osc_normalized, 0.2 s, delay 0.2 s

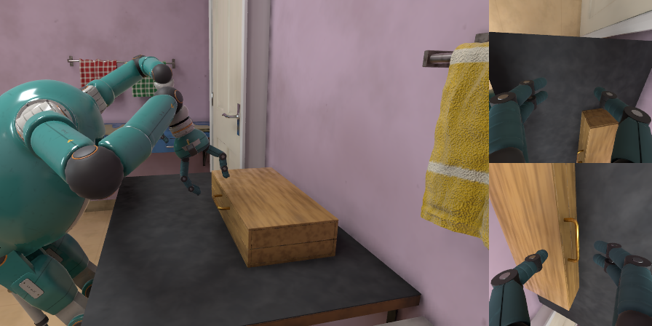R 464 -275 136, 44 1 -90, -90 -1 -44, 70, tips 0 -44 146, 12 43 147, -12 43 147. L 400 171 180, 20 0 -98, 98 0 20, 71, tips 0 45 146, 12 -43 147, -12 -43 147. Base. Camera 343 -1138 413, 23 94 -25, 97 -24 2

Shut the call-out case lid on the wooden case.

[-0.053, -0.063, 0.043, 0.002, 0.045, 0.000, -0.27, 0.000, 0.000, 0.000, 0.000, 0.000, 0.000, 0.000, 0.000, 0.000, 0.000, 0.000, 0.000, 0.000, 0.000, 0.000, -0.27, 0.000, 0.000, 0.000, 0.000, 0.000, 0.000, 0.000, 0.000, 0.000, 0.000, 0.000, 0.000]
